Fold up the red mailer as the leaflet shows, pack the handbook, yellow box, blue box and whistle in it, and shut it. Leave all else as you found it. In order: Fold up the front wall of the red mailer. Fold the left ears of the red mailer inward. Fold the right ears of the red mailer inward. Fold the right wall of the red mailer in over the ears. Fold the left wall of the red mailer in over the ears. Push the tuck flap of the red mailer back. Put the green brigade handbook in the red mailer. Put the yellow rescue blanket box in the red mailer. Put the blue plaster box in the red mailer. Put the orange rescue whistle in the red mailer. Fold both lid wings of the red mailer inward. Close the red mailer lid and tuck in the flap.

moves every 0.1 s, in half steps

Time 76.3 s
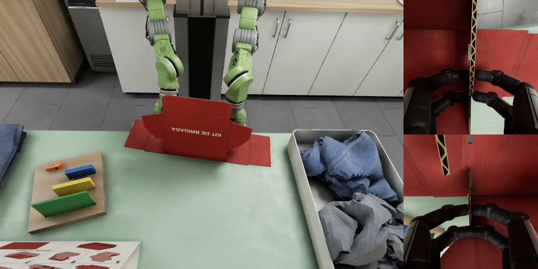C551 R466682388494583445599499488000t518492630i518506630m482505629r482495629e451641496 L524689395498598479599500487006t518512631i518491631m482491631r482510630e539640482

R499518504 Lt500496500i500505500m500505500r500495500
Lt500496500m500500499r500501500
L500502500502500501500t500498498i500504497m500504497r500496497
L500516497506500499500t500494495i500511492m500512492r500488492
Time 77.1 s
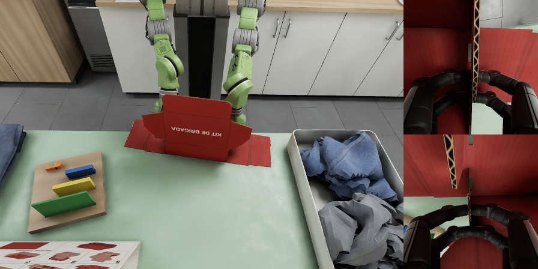C551 R466682388494583445599499488000t518492630i518506630m482505629r482495629e451641496 L524693393498599488599500487000t518508630i518494629m482493628r482508629e538637476

Rt501509494i500485490m500485491r500515491 L501562506522500498500
Rt500503498i500494497m500494497r500506497 L502558510520500498500
Rt500499500i500501500m500500501r500500501 L502550514514500498500
Rt500499500m500501500r500499500 L503540515
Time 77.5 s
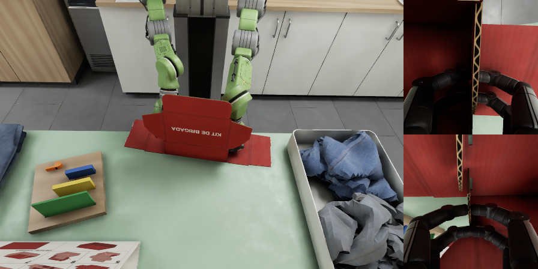C551 R466682388494583445599499488000t518491631i518506630m482506629r482495629e451641496 L524698392499600497599501487000t518508629i518495629m482493628r482508628e537634469

R498510503t500498500i500502500m500501501r500498501
R499480507t500498500i500502500m500502501r500497501 L503526515
R496448515506504499500t500494500i500507500m500506500r500492502 L503520515
R474446533515524491500t500490500i500513499m500511500r500487501
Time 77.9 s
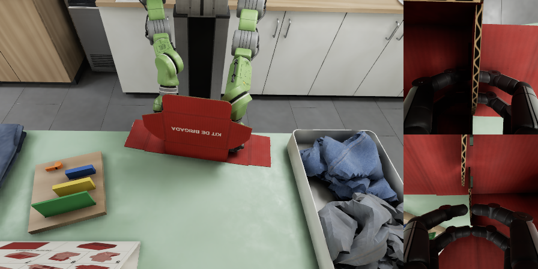C551 R465678389493585447599500487006t518488631i518510631m482509630r482491630e451640496 L524698392499600498599501487000t518508629i518494629m482493628r482508628e537634469

R448472553528546484500t500486500i500516499m500516500r500484500 L503520515
R434492563533560481500t500484500i500517500m500518501r500482500 L503518515496500499500
R430500562529566480500i500513500m500515500r500486500 L503518515484500500500
R431508557515570484500m500509500 L502516514479500501500
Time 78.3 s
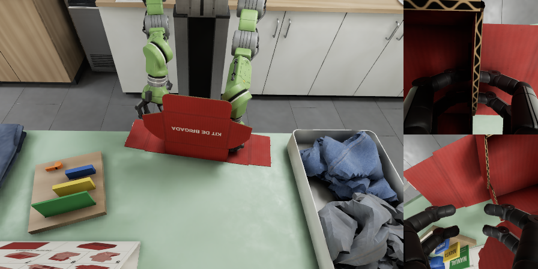C551 R453675401489594468586493450042t518470631i518529630m482528630r482472630e449634496 L524698392499600493599500487000t518508629i518494629m482493629r482508629e538637473

R435516553502574488500m500504500 L502516514480500502500
R440522547488574493500i500501500 L503516512486500502500
R443526542480572497500
R447526537474570500500
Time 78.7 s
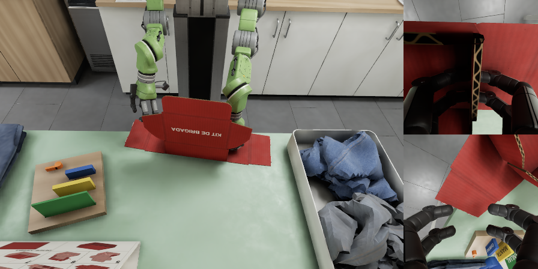C551 R440679412479593470549483414048t518468631i518532630m482532630r482468630e447635506 L524698393497599483599501487000t519508628i518495628m482494630r482508631e539640479

R451526535470570502500
R451526535470570502500
R455526533472564503500
R471516520482540503500
